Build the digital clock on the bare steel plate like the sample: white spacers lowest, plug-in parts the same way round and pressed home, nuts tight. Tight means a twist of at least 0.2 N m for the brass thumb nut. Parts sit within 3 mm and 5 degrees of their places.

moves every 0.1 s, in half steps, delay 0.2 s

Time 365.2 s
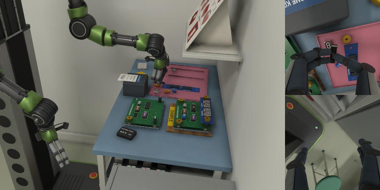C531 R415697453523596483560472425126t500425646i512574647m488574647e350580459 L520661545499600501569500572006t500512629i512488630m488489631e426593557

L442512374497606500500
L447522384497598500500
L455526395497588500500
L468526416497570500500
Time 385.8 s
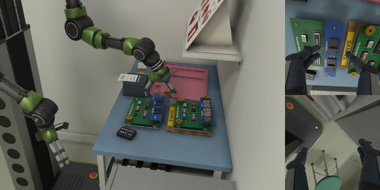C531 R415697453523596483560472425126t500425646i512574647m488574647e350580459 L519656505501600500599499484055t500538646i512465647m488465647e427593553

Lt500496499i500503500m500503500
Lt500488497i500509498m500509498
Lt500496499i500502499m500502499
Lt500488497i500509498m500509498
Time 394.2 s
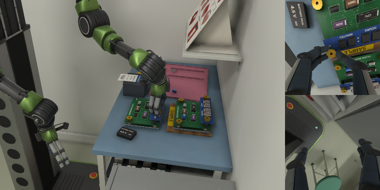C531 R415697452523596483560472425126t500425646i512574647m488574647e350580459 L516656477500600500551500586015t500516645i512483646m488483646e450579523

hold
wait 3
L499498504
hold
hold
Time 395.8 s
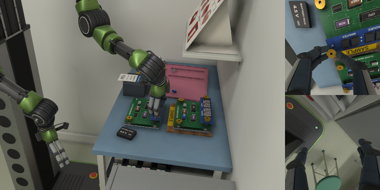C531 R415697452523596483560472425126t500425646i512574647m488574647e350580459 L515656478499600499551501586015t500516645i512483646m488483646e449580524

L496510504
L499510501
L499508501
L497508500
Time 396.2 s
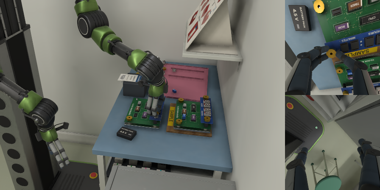C531 R415697453523596483560472425126t500425646i512574647m488574647e350580459 L514658479499600497551503586015t500516645i512483646m488483646e448581526

hold
L499502501
hold
hold
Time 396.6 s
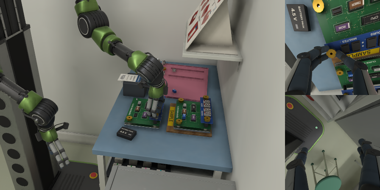C531 R415697452523596483560472425126t500425646i512574647m488574647e350580459 L514659479498600497551503586015t500516645i512483646m488484646e448581525

L499500501500522500500
L500500500500546500500
L500500500500580500500
L499498499500604500500
L499500499499620499500
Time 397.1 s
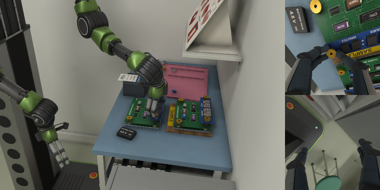C531 R415697452523596483560472425126t500425646i512574647m488574647e350580459 L514659479498600498564503577015t500516645i512483646m488484646e446583528

L499500499499626499500
L499500499499628499500
L499500499499626499500
L499500499499616499500
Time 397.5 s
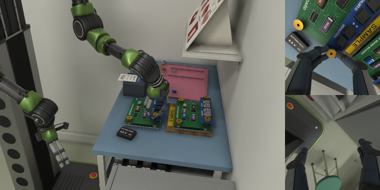C531 R415697453523596483560472425126t500425646i512574647m488574647e350580459 L515659478496600500599504510015t500516645i512483646m488484646e439588536

L499498499499600499500
L500498500499566499500
hold
hold
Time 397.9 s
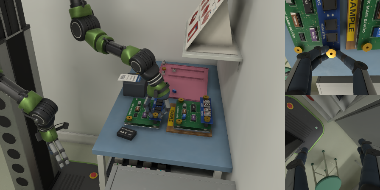C531 R415697453523596483560472425126t500425646i512574647m488574647e350580459 L514659478497600502588503452015t500516645i512483646m488484646e436590541

hold
hold
L499500501500502500500t500493498i500507498m500505499
L499500501500500500500t500498499i500503499m500502499
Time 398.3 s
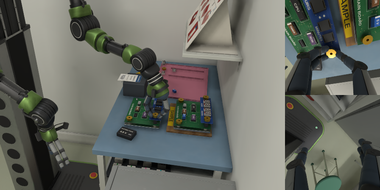C531 R415697452523596483560472425126t500425646i512574647m488574647e349580459 L514659478497600502585503448015t500516645i512483646m488484646e436590542

L499498504499482499500t500501500i500499500m500499500
L499496504499456499500t500502500i500498500m500498500
L499494504500420503500t500503500i500497500m500497500
L499492504501390507500i500498500m500498500
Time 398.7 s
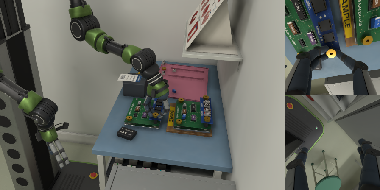C531 R415697453523596483560472425126t500425646i512574647m488574647e349580459 L514659478498600501592503460019t500518645i512481646m488482646e436590542

L500492503501368510500i500499500m500500499
L500494503500358508500i500501500m500501500
L500496503499354504500
L499498504499354501500
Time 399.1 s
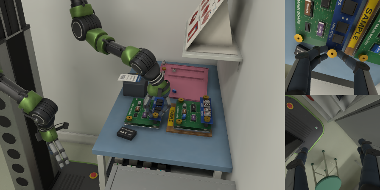C531 R415697453523596483560472425126t500425646i512574647m488574647e350580459 L514658478492600498597508523022t500520645i512480646m488481646e440587535

L499498504500352500500t500501500i500499500m500499500
L497498503501352501500i500499500
L497496503501352501500
L494498503501354501500
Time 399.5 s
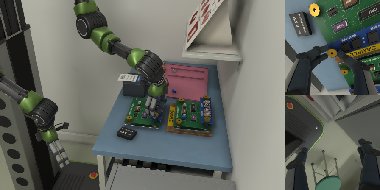C531 R415697452523596483560472425126t500425646i512574647m488574647e350580459 L514658479496600491545509589023t500521645i512480646m488481646e448581527

L494498503501354501500
L494498503501354501500
L496496501501354501500
L496498501501354501500
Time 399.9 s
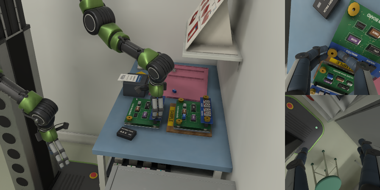C531 R415697452523596483560472425126t500425646i512574647m488574647e350580459 L514658478504600491462509592024t500521645i512480646m488480646e457575522

L497498500500352500500
L497498500500352500500
L497498500500352500500m500499500
L497498500499354501500
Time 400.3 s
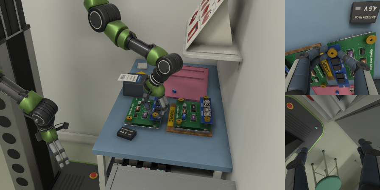C531 R415697452523596483560472425126t500425646i512574647m488574647e349580459 L513658478509600498406509532024t500521645i512480646m488480646e460574525

L499498499499354501500
L499498499499352501500
L499498499499352501500
L500500500499352501500
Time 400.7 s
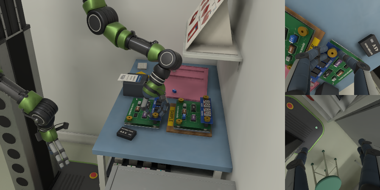C531 R415697453523596483560472425126t500425646i512574647m488574647e349580459 L514658478507600506420509440024t500521645i512480646m488480646e456580532

L500500500499354499500
L501502501499354499500
L500502500499366499500
L500502500499384499500
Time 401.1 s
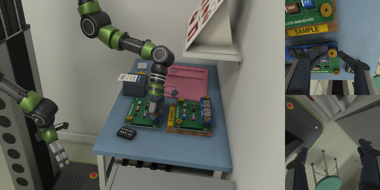C531 R415697453523596483560472425126t500425646i512574647m488574647e350580459 L514658478501600509483509402024t500521645i512480646m488480646e447586538

L499502499499422499500
hold
L499500501499486499500
L499498501
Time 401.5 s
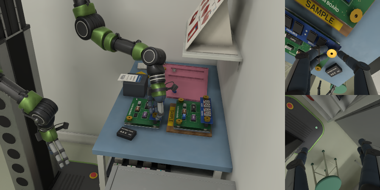C531 R415697453523596483560472425126t500425646i512574647m488574647e350580459 L514659478496600508535509407024t500521645i512480646m488480646e442588540

hold
hold
L499500501500502500500t500495500i500504500m500504500
L499500501500506500500
L499500501500520500500t500495500i500504500
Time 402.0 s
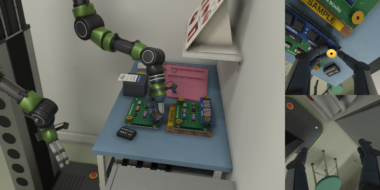C531 R415697453523596483560472425126t500425646i512574647m488574647e350580459 L514659478497600508536508407020t500519645i512482646m488481646e441588541

L496498501501540499500t500501500i500501500m500499500
L496498501501574499500t500496498i500502499m500502499
L496498501500606500500t500492497i500505498m500505499
L496498501500630500500t500488496i500507498m500507498
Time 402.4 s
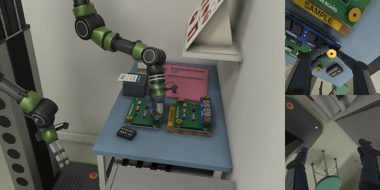C531 R415697453523596483560472425126t500425646i512574647m488574647e350580459 L514659478499600509517509402019t500518645i512483646m488482646e443588540

L496498501499638501500
L494498503499640501500i500506498
L496498504500640503500m500507498
L497498506501642501500
